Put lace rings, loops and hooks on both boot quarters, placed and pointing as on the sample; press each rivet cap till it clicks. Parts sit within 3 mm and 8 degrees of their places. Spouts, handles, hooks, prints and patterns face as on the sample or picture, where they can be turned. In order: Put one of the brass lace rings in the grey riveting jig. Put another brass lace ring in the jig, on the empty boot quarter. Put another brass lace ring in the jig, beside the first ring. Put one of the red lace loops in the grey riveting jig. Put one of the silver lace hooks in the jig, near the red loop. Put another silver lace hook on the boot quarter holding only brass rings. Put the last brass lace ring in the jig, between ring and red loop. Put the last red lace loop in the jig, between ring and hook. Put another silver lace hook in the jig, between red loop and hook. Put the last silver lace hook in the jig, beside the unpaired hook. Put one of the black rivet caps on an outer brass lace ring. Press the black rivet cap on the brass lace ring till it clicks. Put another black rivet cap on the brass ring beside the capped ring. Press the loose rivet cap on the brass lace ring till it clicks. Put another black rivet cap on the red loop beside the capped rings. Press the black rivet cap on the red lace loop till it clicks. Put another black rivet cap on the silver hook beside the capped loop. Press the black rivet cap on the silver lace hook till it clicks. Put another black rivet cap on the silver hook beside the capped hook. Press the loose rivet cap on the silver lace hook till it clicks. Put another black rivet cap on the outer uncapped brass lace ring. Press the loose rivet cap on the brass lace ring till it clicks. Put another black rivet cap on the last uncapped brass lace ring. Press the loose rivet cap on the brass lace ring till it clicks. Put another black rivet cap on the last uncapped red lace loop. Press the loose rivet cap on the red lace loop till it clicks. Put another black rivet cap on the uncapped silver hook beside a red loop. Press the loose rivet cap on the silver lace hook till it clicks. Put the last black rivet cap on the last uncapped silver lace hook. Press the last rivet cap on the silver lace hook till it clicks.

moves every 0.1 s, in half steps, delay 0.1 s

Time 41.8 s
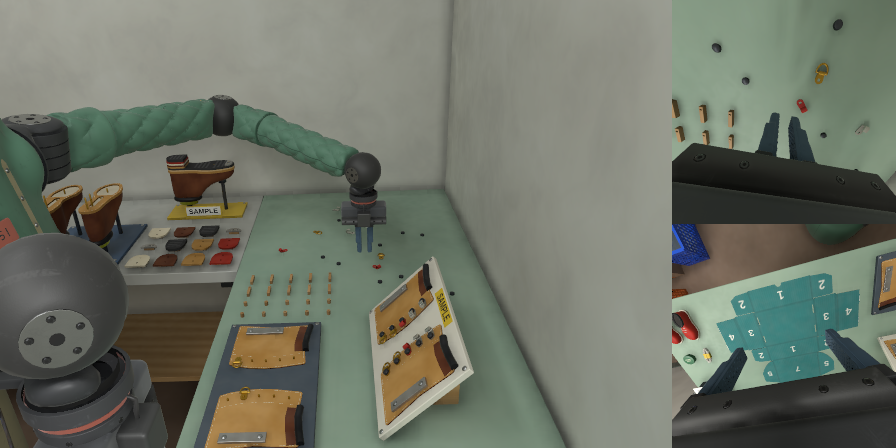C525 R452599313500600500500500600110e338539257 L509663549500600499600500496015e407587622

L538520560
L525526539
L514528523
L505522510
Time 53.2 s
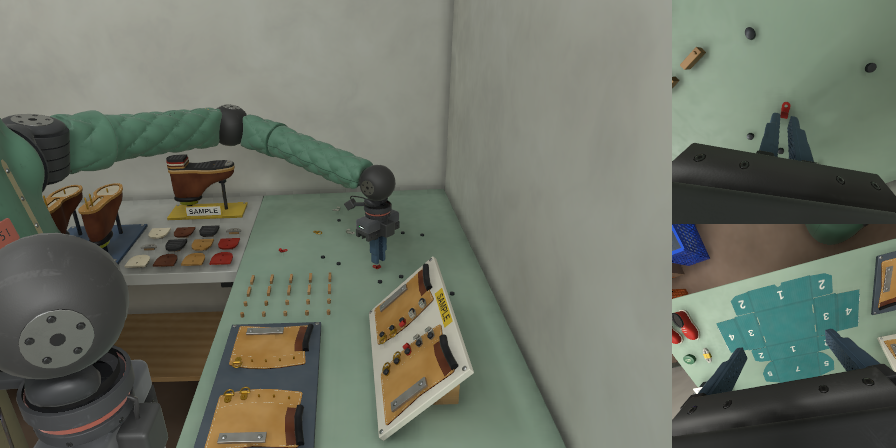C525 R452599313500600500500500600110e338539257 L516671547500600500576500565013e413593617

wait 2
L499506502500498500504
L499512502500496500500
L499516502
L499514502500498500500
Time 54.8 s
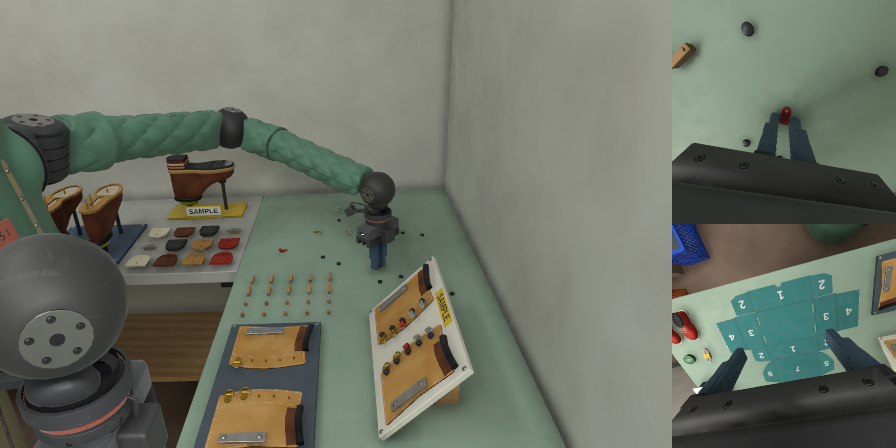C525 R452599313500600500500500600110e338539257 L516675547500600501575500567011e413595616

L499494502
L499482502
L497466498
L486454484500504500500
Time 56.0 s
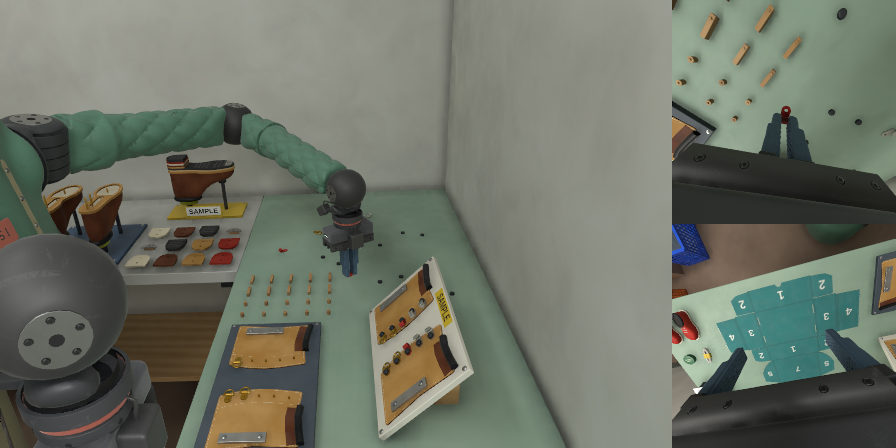C525 R452599313500600500500500600110e338539257 L495662514500600501589499546010e417592614

L426498382498526499500e550514454
L426498385497526501500
L424498384499526502500
L424498384499526502500
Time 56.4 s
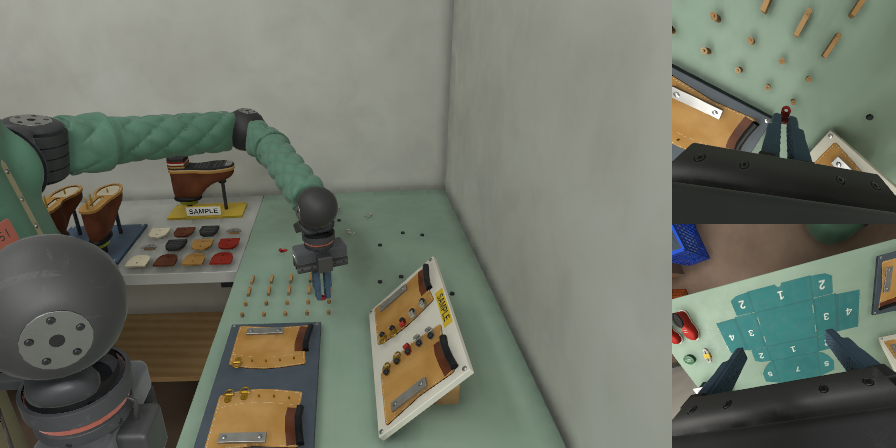C525 R452599313500600500500500600110e338539257 L480662490500600500596500528010e426594606

L428498389500524500500e562516428
L430498394500524500500e560514427
L434496399500524500500e559514421
L441498413499520502500e550516428
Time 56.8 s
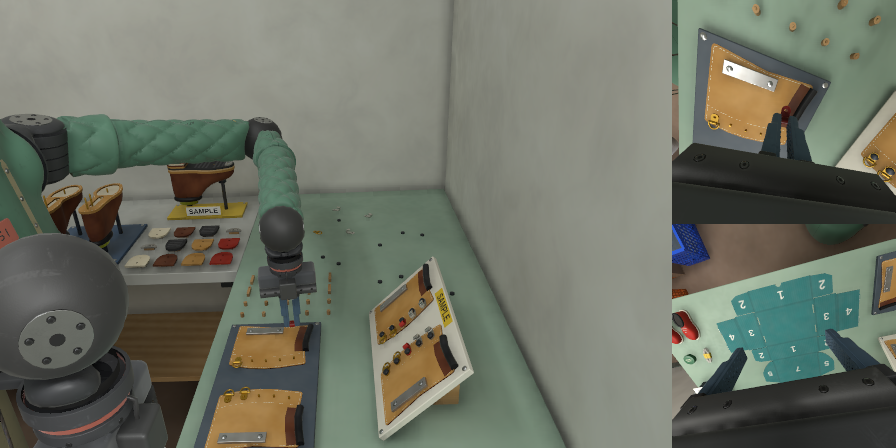C525 R452599313500600500500500600110e338539257 L465662466501600501599499511010e438597591

L452498427499516502500
L459498441498510499500
L469496455498506499500
L482504477
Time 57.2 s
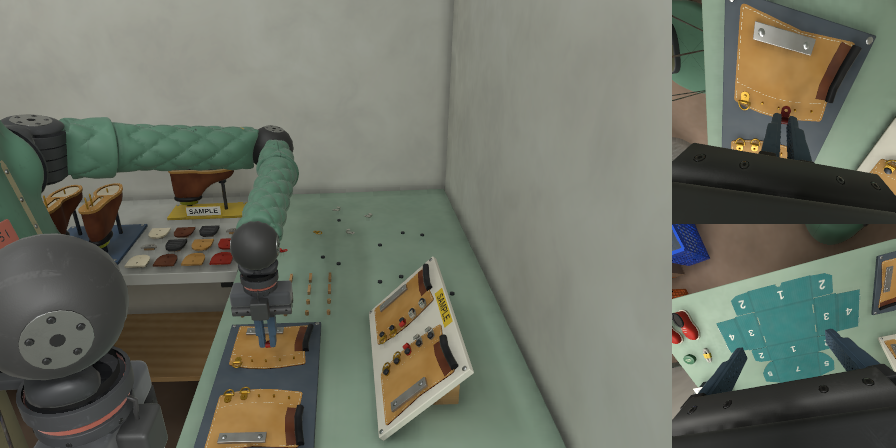C525 R452599313500600500500500600110e338539257 L455662452501600500600499501010e447600578

L493510493
L499510502
L501504503
hold
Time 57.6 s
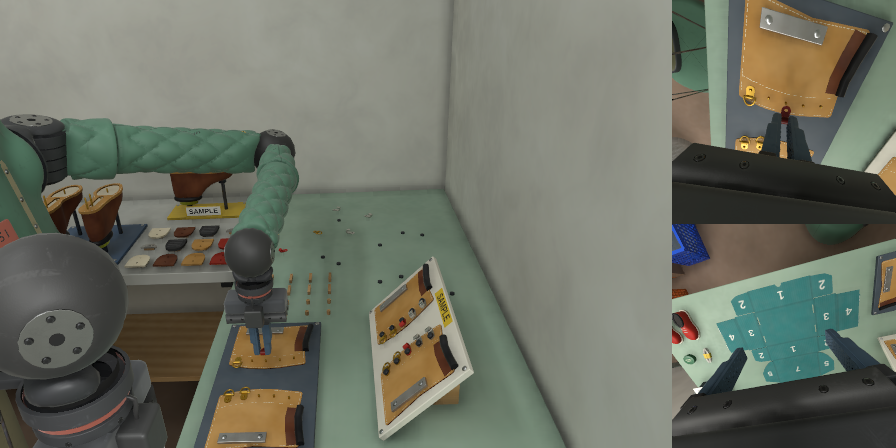C525 R452598313500600500500500600110e338539257 L454664450500600500600500500010e448602575

hold
hold
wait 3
L496508502500502500500
L497518501500504500500
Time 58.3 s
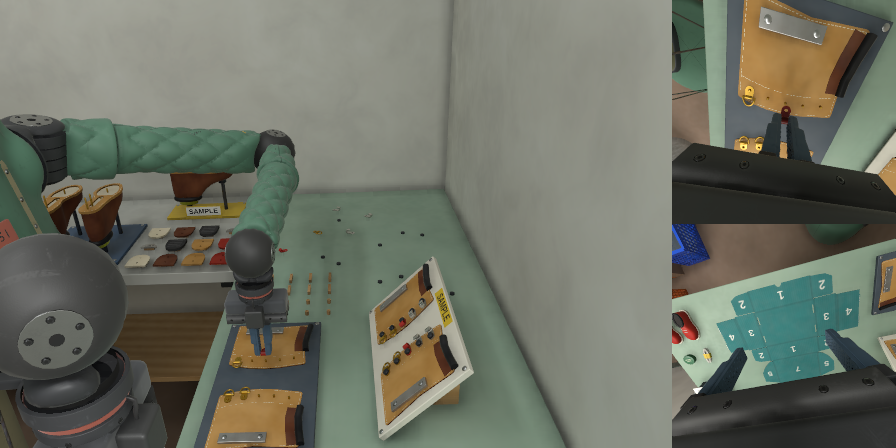C525 R452599313500600500500500600110e338539257 L454664450500600500600500500010e448602575

L497524501500504500500
L497522501
L496518502
L498510503
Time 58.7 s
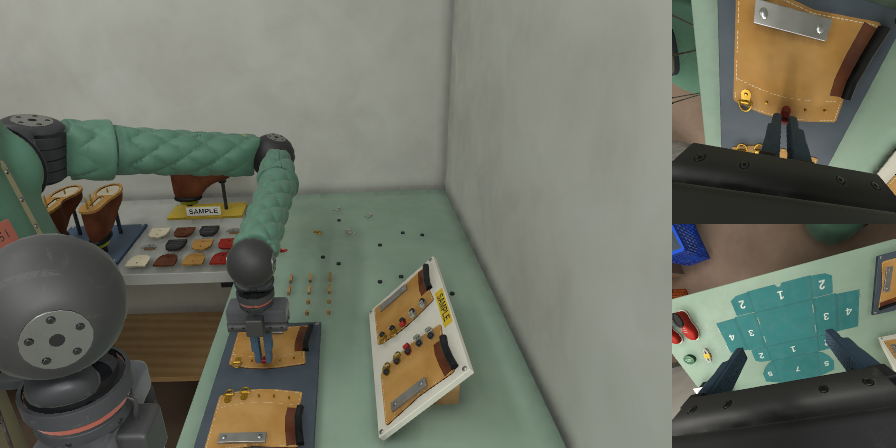C525 R452599313500600500500500600110e338539257 L454669449500600500600500498010e448604575

L499508502
L499506502
hold
hold
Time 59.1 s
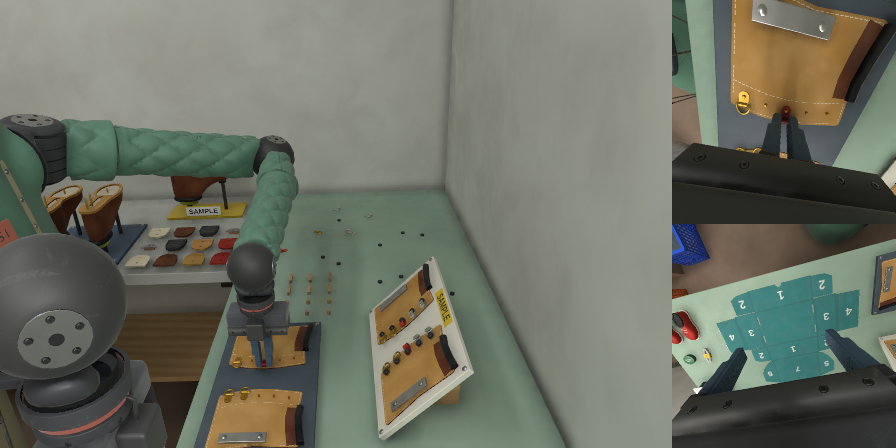C525 R452599313500600500500500600110e338539257 L454671450500600500600500498010e447605575

L499500502500500500510
L499500502500500500505
hold
hold
L497488501
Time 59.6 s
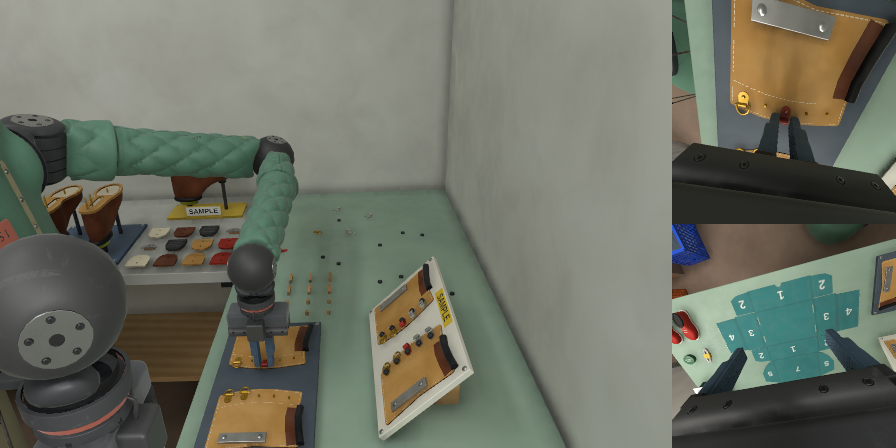C525 R452599313500600500500500600110e338539257 L454671450500600500600500498015e447606575

L497474501
L502462515500498500500
L510460540500494500500
L520466569500490500500e470470559
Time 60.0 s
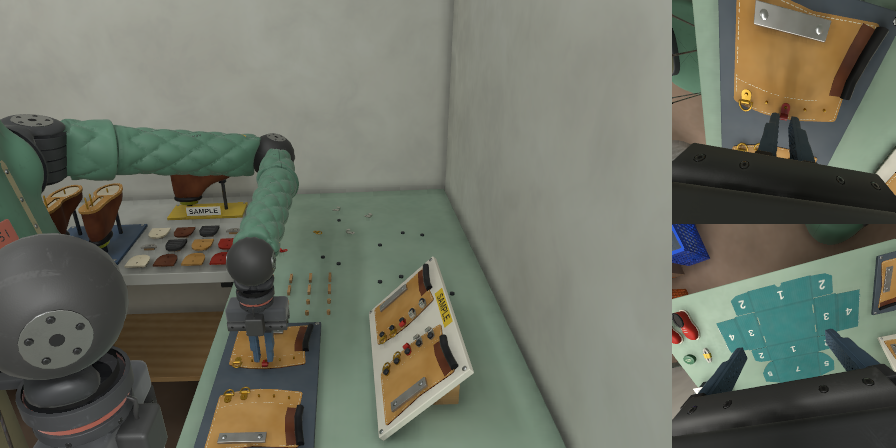C525 R452599313500600500500500600110e338539257 L454667450500600500600500498015e447603576

L528476594500486500500e454472577
L535486612500482500500e440476587
L540494627500478500500
L541496630500478500500
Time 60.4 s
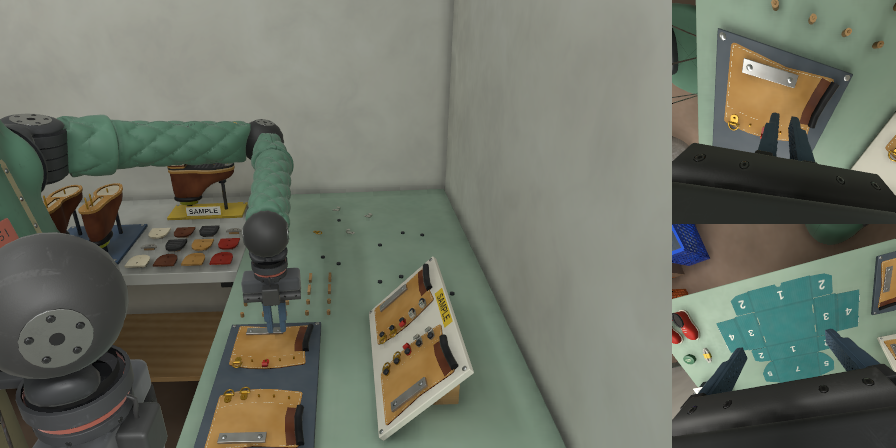C525 R452598313500600500500500600110e338539257 L460662468500600500600500508015e437597592

L542498633500478500500
L543498634501478498500e421480576
L542498635501478498500e425476566
L543496634500478500500
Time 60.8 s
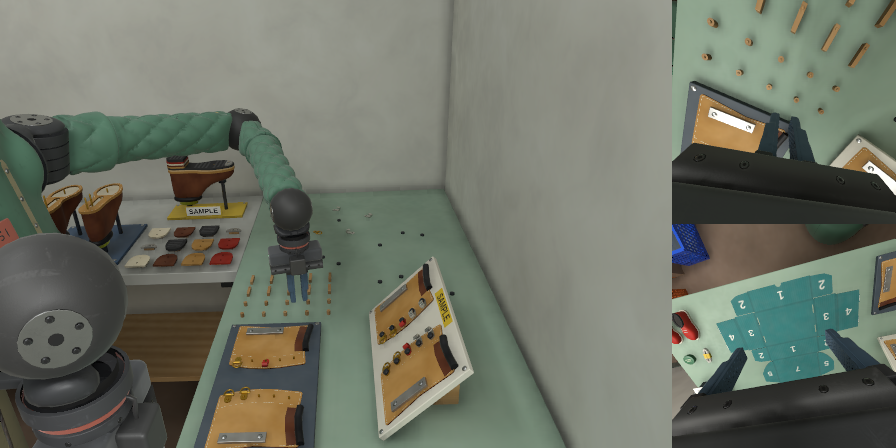C525 R452598313500600500500500600110e338539257 L470662495500600500597500524015e420594611

L542498633500478500500
L542498633500478500500
L542498635500478500500
L542498633501478498500e446482532
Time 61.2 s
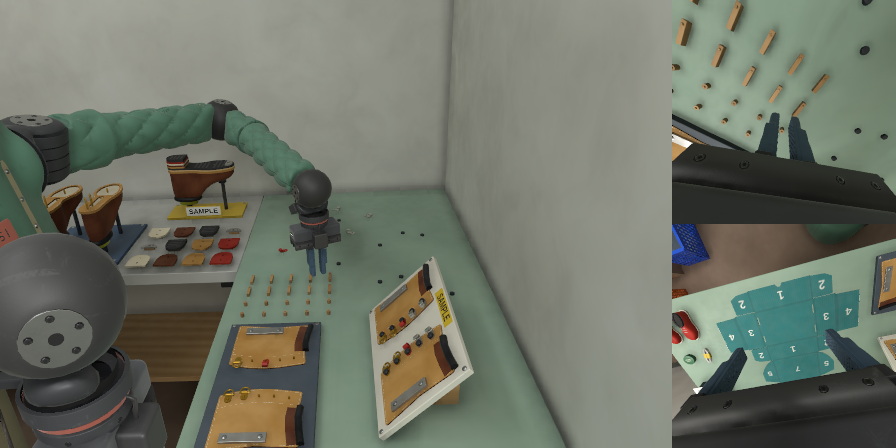C525 R452598313500600500500500600110e338539257 L479662523500600500592500539015e404590623

L542498633501480498500
L543498631500480500500
L542498633502478501500
L542498633503478499500
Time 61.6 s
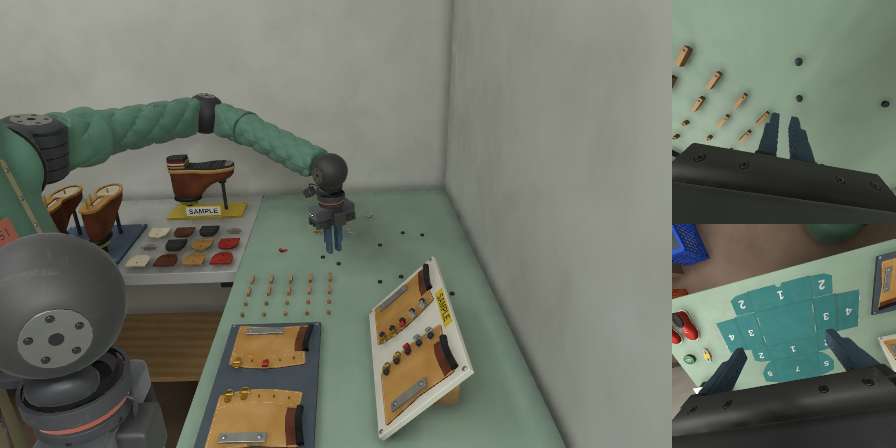C525 R452599313500600500500500600110e338539257 L488662550500600500585500553015e392587630

L540498632501478498500e483492508
L540498632501478498500e490492505
L543496631501478498500e496494502
L542496628501480498500
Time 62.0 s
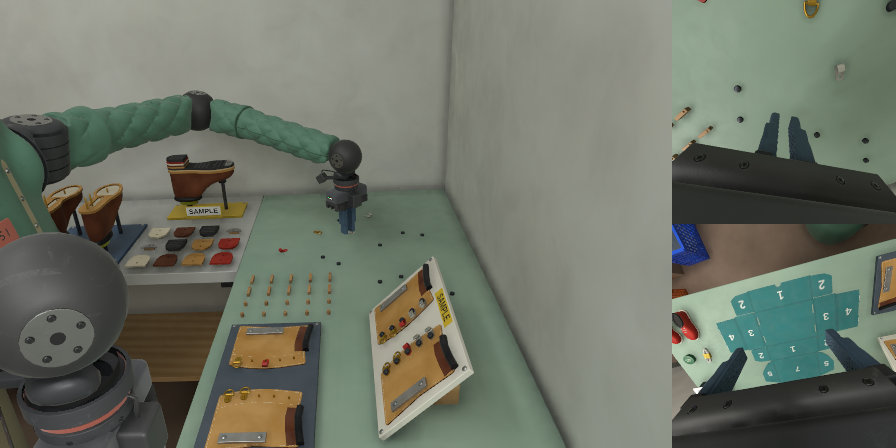C525 R452598313500600500500500600110e338539257 L498662578500600500575500566015e386585633

L543496631500478500500
L541498630500478500500
L537500621501480498500
L534504607501484498500
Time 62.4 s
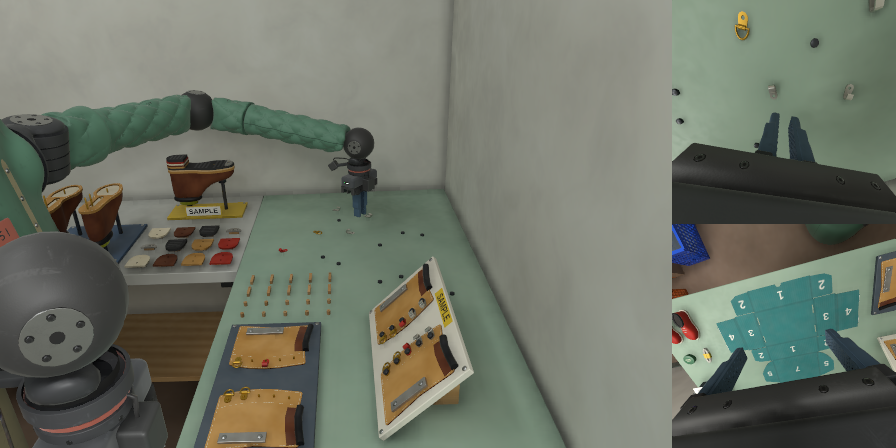C525 R452598313500600500500500600110e338539257 L507662605499600500564501577015e385586633

L529512589503488499500e536504485
L523520569503492499500
L517526548
L507528526
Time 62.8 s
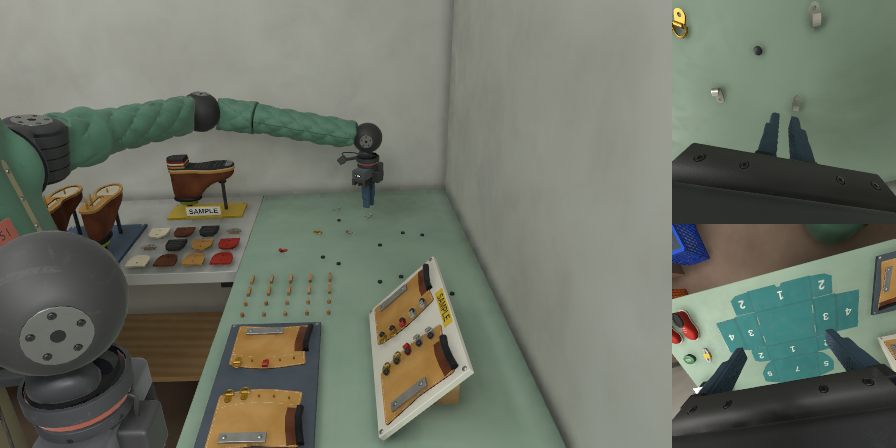C525 R452598313500600500500500600110e338539257 L514665625500600500556500583015e389586632

L502522508
L499512502
L498504499
L498500499
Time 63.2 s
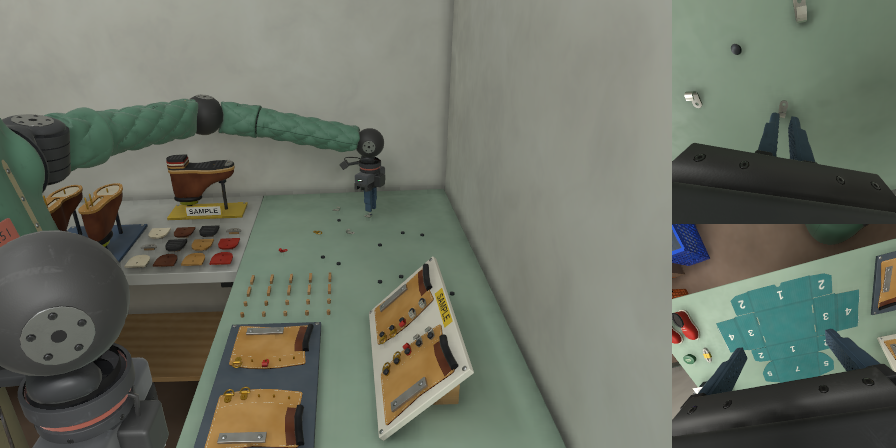C525 R452598313500600500500500600110e338539257 L515670629500600500556500583015e391588631

hold
hold
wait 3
L498496496
hold
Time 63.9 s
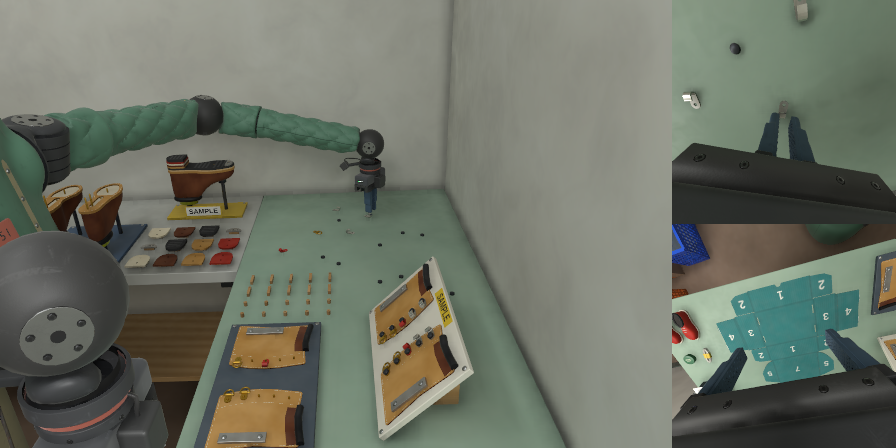C525 R452598313500600500500500600110e338539257 L515671629500600501556500583015e391588630

L499496497
hold
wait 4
L496502500500498500500
L494510498
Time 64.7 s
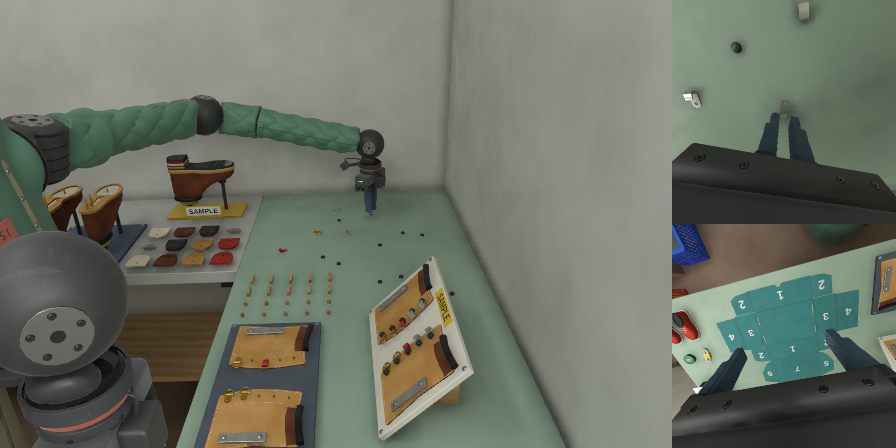C525 R452598313500600500500500600110e338539257 L515671628500600501556500583015e391588630

L494514498500498500500
L496514500
L497510501
L498506499
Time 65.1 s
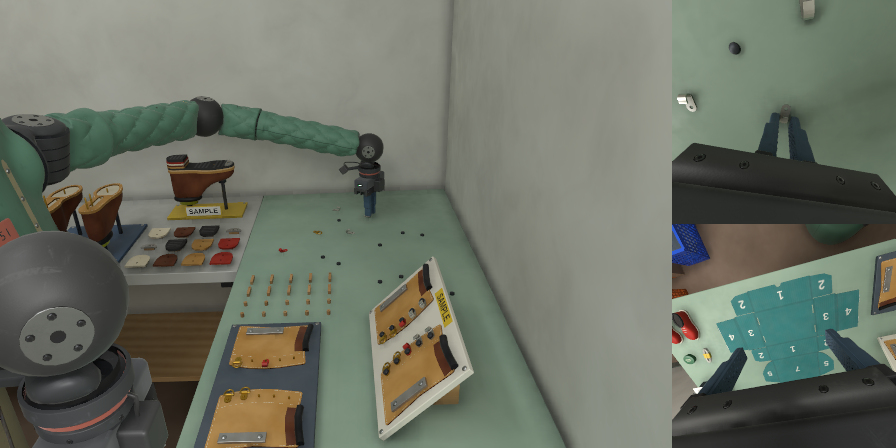C525 R452598313500600500500500600110e338539257 L515674628500600500555500583015e391589630

hold
hold
hold
L497496501500500500485
hold
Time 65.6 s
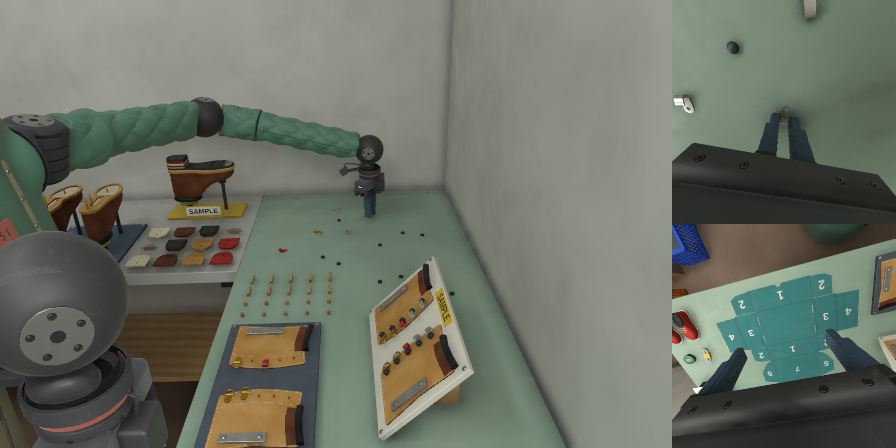C525 R452598313500600500500500600110e338539257 L515675628500600500555500583015e391590630

hold
hold
L498488499
L498474496
L494458487
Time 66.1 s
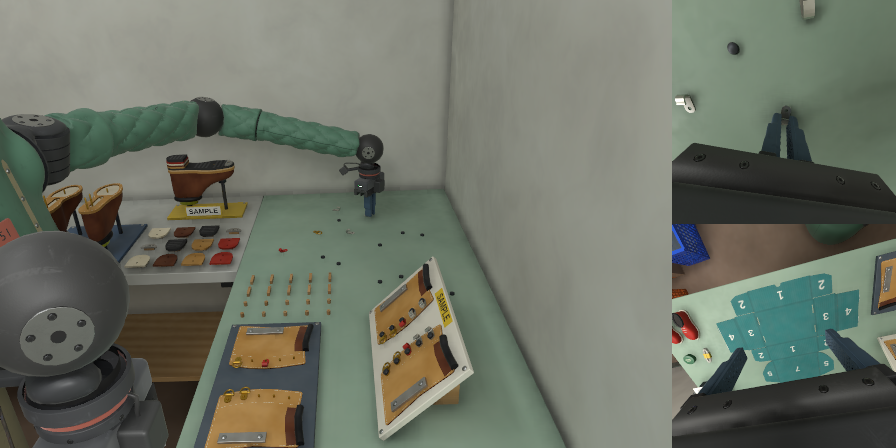C525 R452598313500600500500500600110e338539257 L515674628500600500555500583010e391590630

L490448470500504500500
L485448445500510500500
L480456416500514500500e496488502
L473470393500516500500e499488502
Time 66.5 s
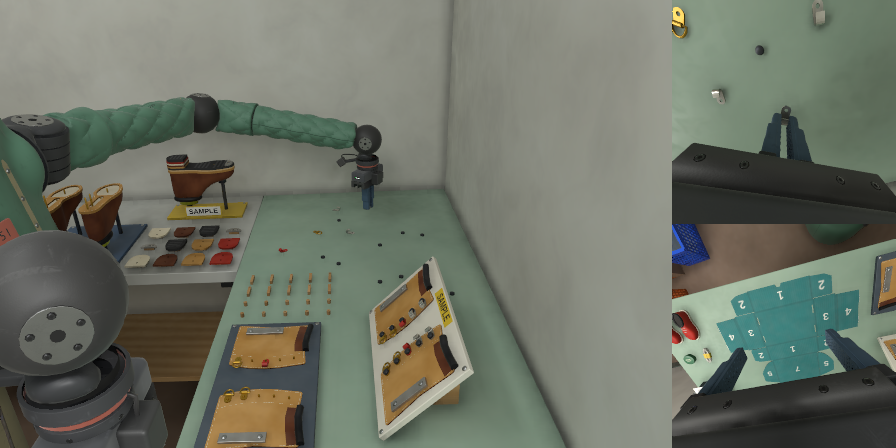C525 R452598313500600500500500600110e338539257 L512665620500600501559499581010e388587632

L468484375499520502500e503492499
L465494369497522501500
L466496370497522501500
L466498370500520500500
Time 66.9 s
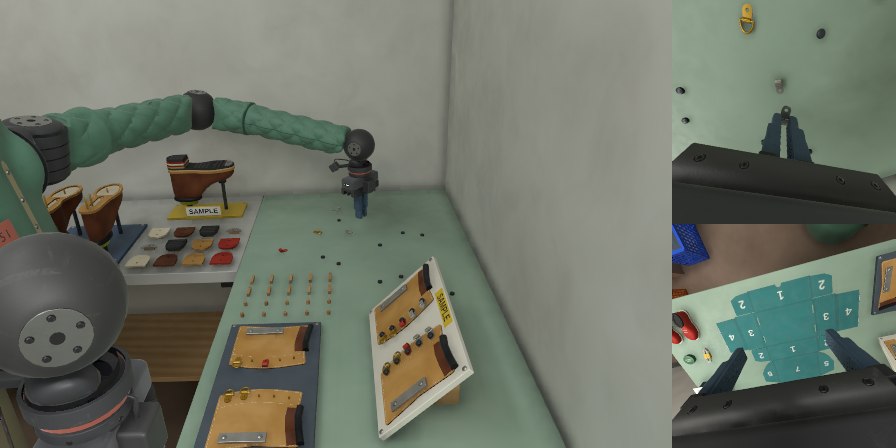C525 R452598313500600500500500600110e338540257 L506662595500600500570499572010e386585633

L466500370500520500500
L466498370499522502500e534508484
L465498369499522502500e541504481
L465498372500522500500e544504478
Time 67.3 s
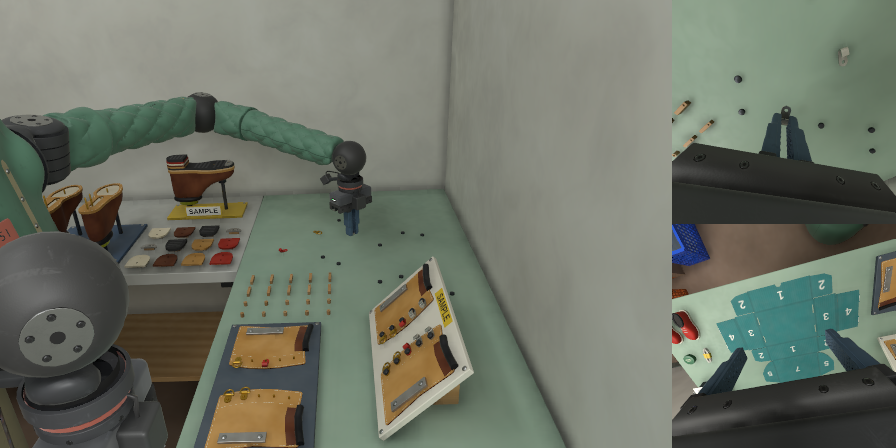C525 R452598313500600500500500600110e338539257 L499662567500600501580499560010e390587631

L465498372498522499500
L466496370497522501500
L467498373499520502500
L466498367500520500500e569512458
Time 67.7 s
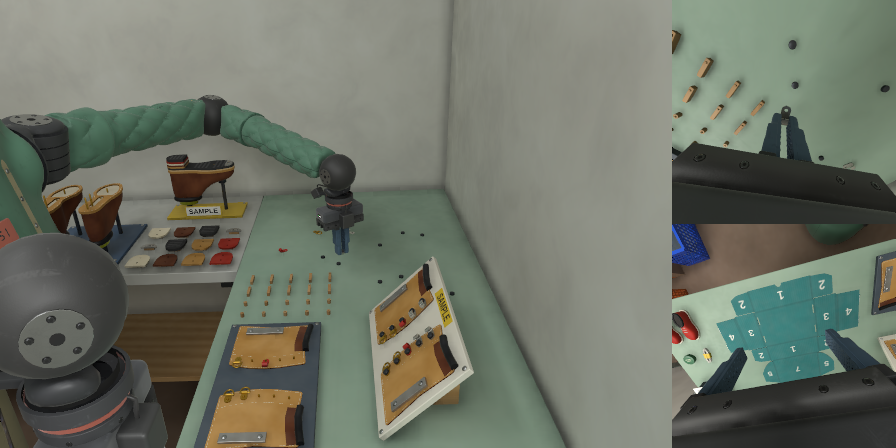C525 R452598313500600500500500600110e338539257 L491662540500600500588500547010e398588627

L467498373500522500500
L467498373500522500500
L465498369499522502500
L464498373497520501500e578514436
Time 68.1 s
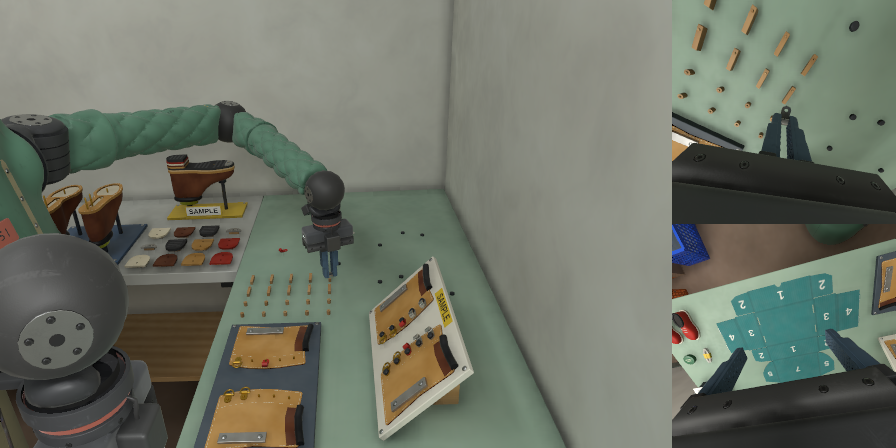C525 R452599313500600500500500600110e338539257 L484662513500600501595499533010e412591618

L466498374497520501500
L465498372498522499500
L466496370500522500500
L466498374500520500500e579518408
